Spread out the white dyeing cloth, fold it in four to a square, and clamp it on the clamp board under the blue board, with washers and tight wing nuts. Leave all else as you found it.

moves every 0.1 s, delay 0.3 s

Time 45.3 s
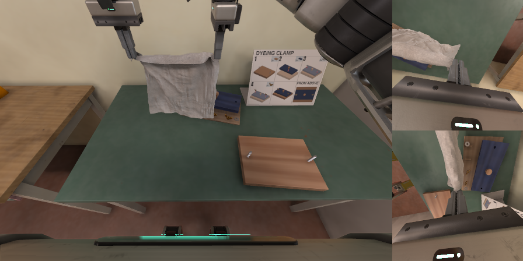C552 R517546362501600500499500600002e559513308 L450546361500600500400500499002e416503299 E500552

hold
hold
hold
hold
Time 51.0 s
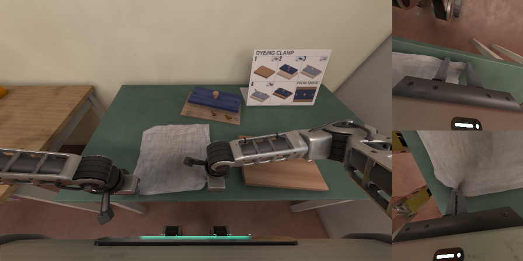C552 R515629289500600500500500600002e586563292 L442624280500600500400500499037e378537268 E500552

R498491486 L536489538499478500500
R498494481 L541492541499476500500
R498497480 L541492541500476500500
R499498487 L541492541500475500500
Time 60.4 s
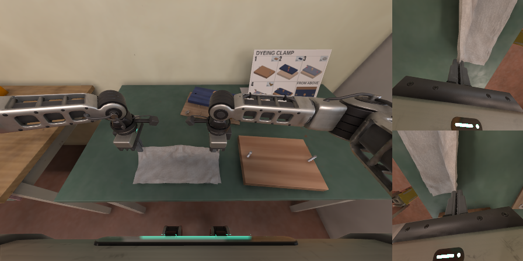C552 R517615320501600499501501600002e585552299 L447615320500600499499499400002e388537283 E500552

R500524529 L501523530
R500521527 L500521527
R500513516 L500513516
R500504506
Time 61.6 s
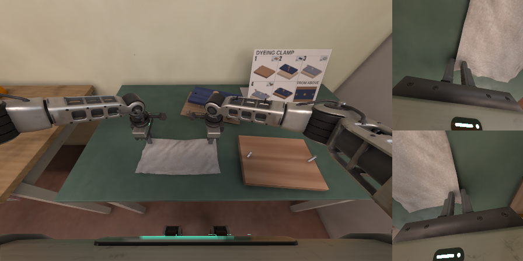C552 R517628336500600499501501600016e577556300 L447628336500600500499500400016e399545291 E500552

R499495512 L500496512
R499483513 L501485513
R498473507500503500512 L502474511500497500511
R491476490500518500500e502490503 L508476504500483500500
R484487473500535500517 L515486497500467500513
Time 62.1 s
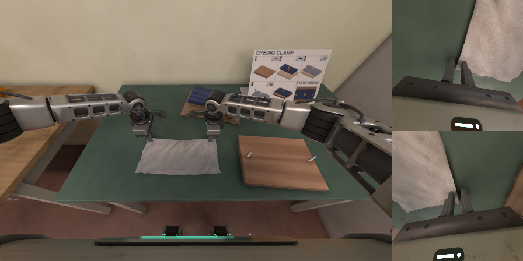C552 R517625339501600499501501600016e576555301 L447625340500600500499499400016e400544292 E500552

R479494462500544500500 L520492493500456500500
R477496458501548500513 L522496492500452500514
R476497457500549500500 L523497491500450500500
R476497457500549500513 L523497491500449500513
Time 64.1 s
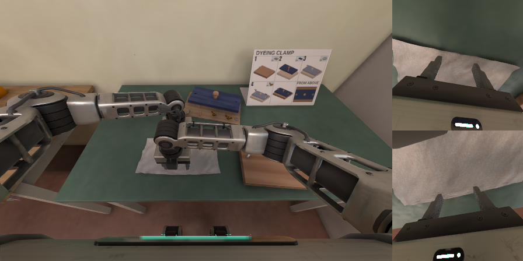C552 R481625301500600500600500499072e553571295 L482625333500600500600500498072e420551301 E500552

hold
R500504500500501500493 L500504500500500500493
hold
R501504500500500500493 L499504500500500500493
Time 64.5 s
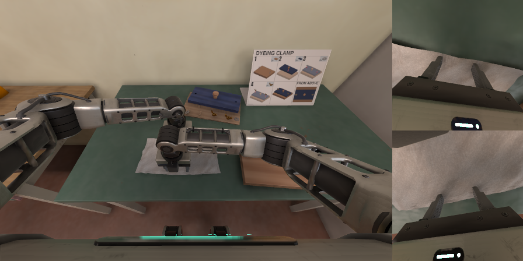C552 R481629302500600500600500499062e553572295 L482629334500600500600500498062e421552302 E500552

hold
R501504501500500500493 L499504500499500500493
hold
R501504501500500500493 L499504499500500500493
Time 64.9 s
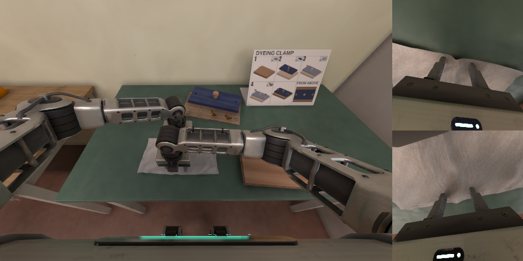C552 R481629302500600500600500499048e553572295 L482629334500600501600500498049e421552302 E500552

hold
R501504500500500500493 L499504499500500500493
hold
R500504500500500500493 L499504500499500500493
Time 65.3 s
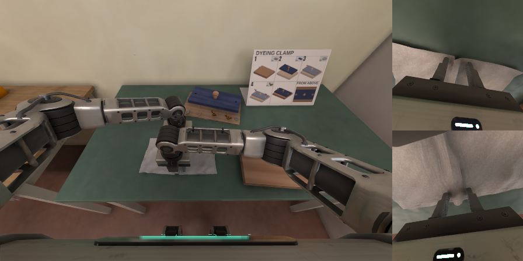C552 R481629302500600500600500499042e553572295 L482629334500600501600500498042e421552301 E500552

hold
R501504501500500500497 L500504499500500500497
hold
R501504500500501500493 L499504499499500500493
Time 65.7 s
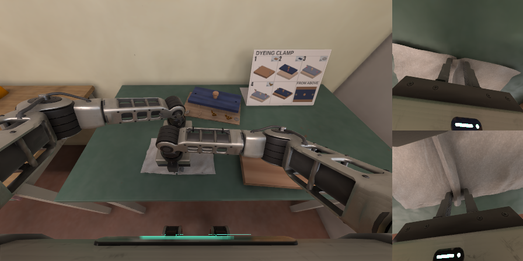C552 R481629302500600500600500499028e553572295 L482629334500600500600500498029e421552302 E500552

hold
R501504500500500500494 L499504500500499500494
hold
R500504500500500500497 L499504500500500500497
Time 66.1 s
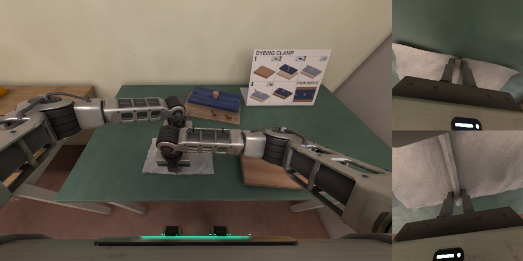C552 R481629302500600500600500498019e553572295 L482629334500600500600500498020e421552301 E500552

R500502500 L499502500
R501501500499500500496 L499500499499500500495
hold
R501500501500500500497 L500500500500500500497
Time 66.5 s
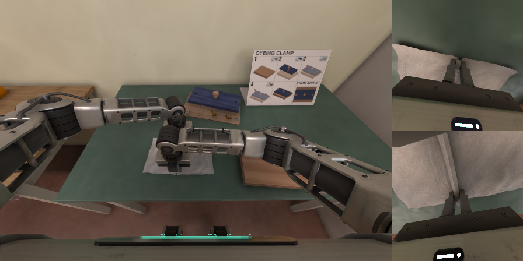C552 R481629302500600500600500499006e553572295 L482629334500600500600500498009e421552301 E500552

hold
R500501500
hold
R500501500500500500497 L500501500500500500497
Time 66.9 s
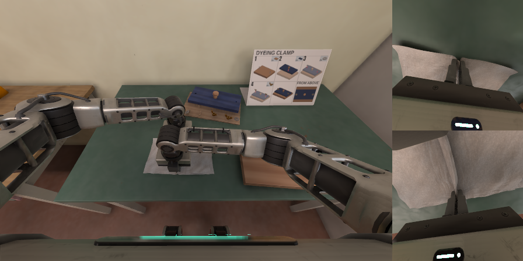C552 R482629302499600500600501499003e554572294 L482629334500600500600500498008e421552301 E500552

hold
hold
R500488500500501499504 L500488501500499500500
R500474500e499488508 L500474501
R499462500 L500462500
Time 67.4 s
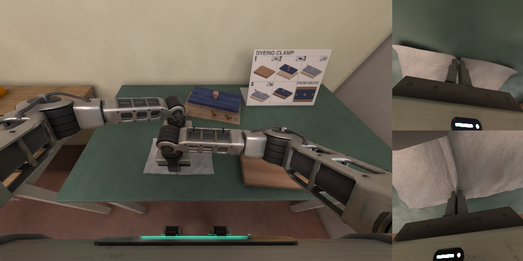C552 R481629302499600500600501499003e554572295 L482629334500600500600500498007e421552301 E500552

R500456500 L500456500500500500497
R500452500500500500500e497480512 L500452500
R500450500e498469517 L500450500
R500449500e498455521 L500450500500500500504
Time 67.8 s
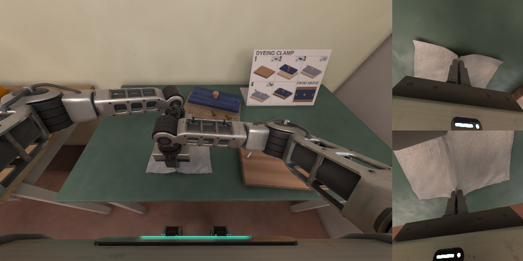C552 R482611302500600500600500498003e553567298 L482611334500600500600500499003e418545302 E500552

R500450500e499446520 L500450500
R500450500e499446515 L500450500
R500450500e498449510 L500450500
R500450500e498452506 L500450500
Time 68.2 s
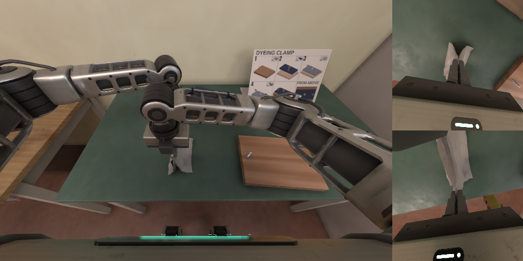C552 R482589302500600500600500498003e553549306 L482589334500600501600500499003e416535303 E500552

R500453500 L500453500
R500471500e500467500 L500471500e503488501
R500491500 L500491500e501494500
Le500499500
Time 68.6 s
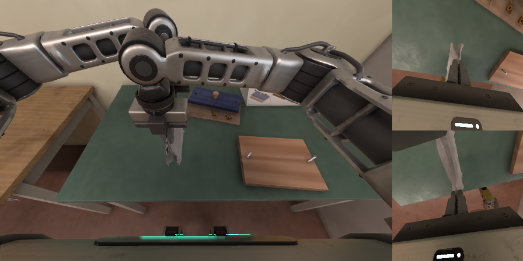C552 R482569302500600500600500498003e552529309 L482569334501600501600499499003e416525304 E500552

hold
L500501500
hold
hold
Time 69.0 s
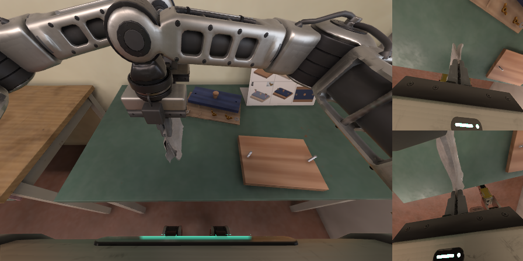C552 R482568302500600500600500498003e552524309 L482568333500600500600500499003e417523304 E500552

hold
hold
hold
hold
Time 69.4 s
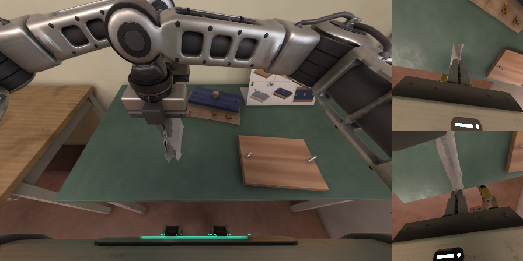C552 R482568302500600500600500498003e552524309 L482568334500600500600500499003e417523304 E500552

hold
hold
hold
hold
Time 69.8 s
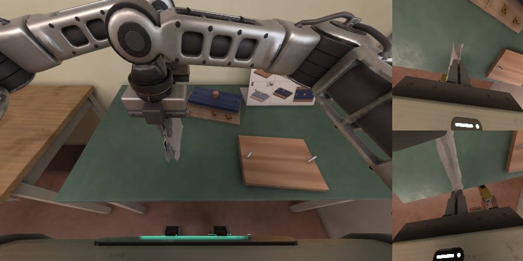C552 R482568302500600500600500498003e552524309 L482568334500600500600500499003e417523304 E500552

hold
hold
hold
hold
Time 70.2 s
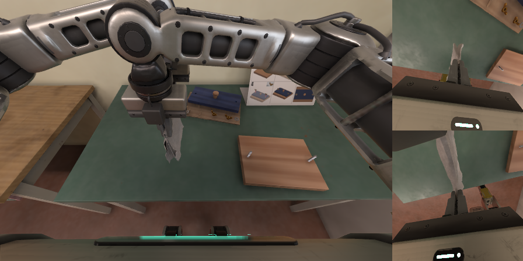C552 R482568302500600500600500498003e552524309 L482568334500600500600500499003e417523304 E500552

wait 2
B496500496
B486500486
B472501473
B459501460
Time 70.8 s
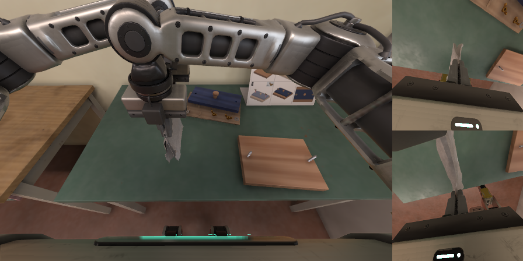C552 R482568302500600500600500498003e553524309 L482568333500600500600500499003e417523304 E500552

L501499498 B449502450
R501499499 L502499499 B442503443
B439504440
B439504439
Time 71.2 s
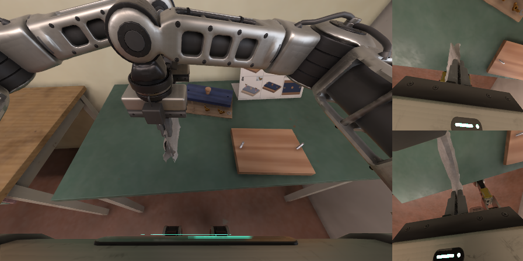C552 R482568302500600500600500498003e552524309 L482568334500600500600500499003e417523304 E500552

B442503442
B448502449
B458502458
L499501501 B470501469
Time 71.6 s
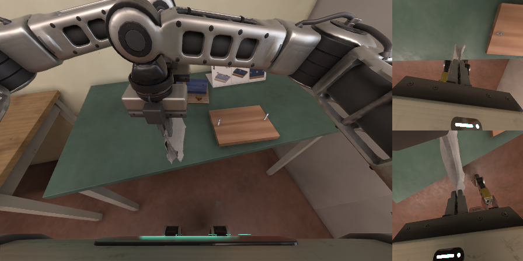C552 R482568302500600500600500498003e554524305 L482568334500600500600500499003e419523303 E500552

B484501483
L499501502499500500500 B498500492
R499501501 L498501502 B511500489
B524499477
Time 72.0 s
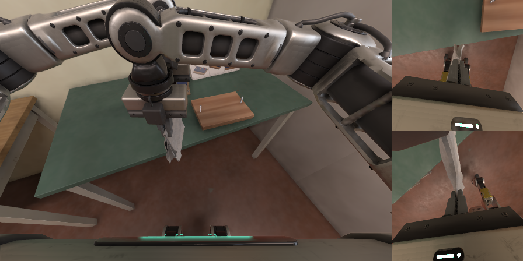C552 R482568302500600500600500498003e552524310 L482568334500600501600500499003e417523305 E500552

L501501501 B536499462
B546498450
R501501502 L502501502 B554497441
B560496435
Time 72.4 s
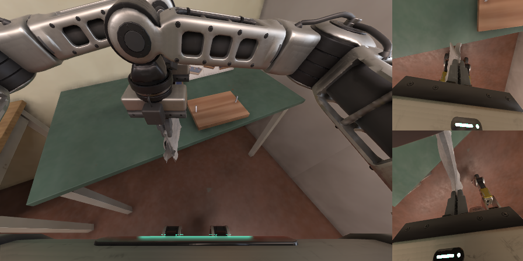C552 R482568302500600500600500498003e554524311 L482568334500600500600500499003e419523308 E500552

B563496431
B563496431
B560496434
B555496439
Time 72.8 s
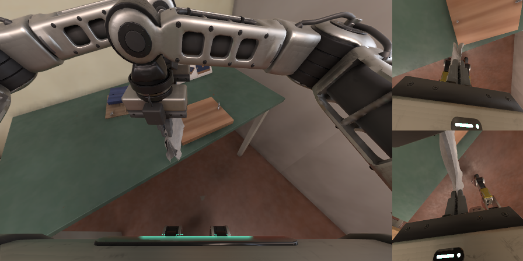C552 R482568302500600500600500498003e553524309 L482568334500600500600500499003e417523304 E500552

B548497447
B539499458
B527500471
L498499498 B514500484
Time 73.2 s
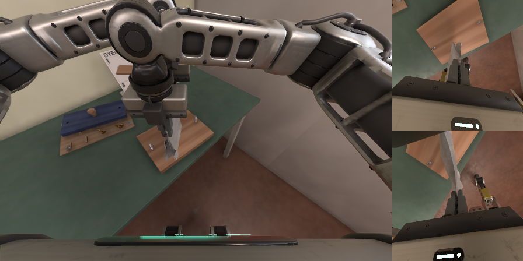C552 R482568301500600500600500498003e554524310 L482568334500600500600500499003e419523308 E500552

R499499498
hold
hold
hold
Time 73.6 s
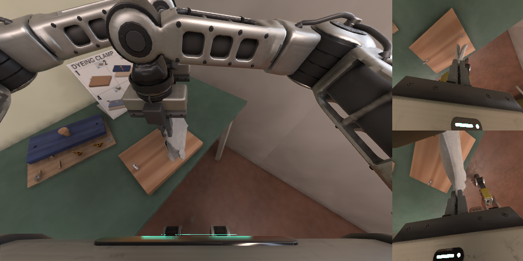C552 R482568301500600499600500498003e552524309 L482568333500600500600500499003e417523303 E500552

hold
hold
hold
hold
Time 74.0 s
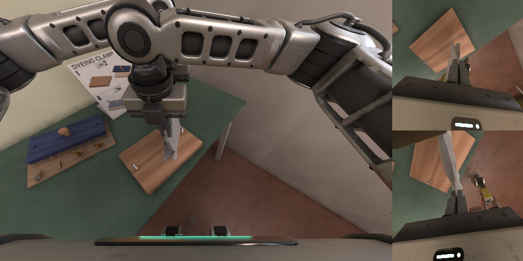C552 R482568302500600500600500498003e552524309 L482568334500600500600500499003e417523304 E500552

hold
hold
E502500
E517500
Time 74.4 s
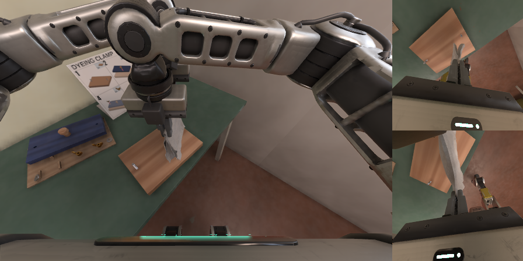C552 R482568302500600500600500498003e552524309 L482568334500600500600500499003e417523304 E500552

E546500
E578500
E601500
E604500
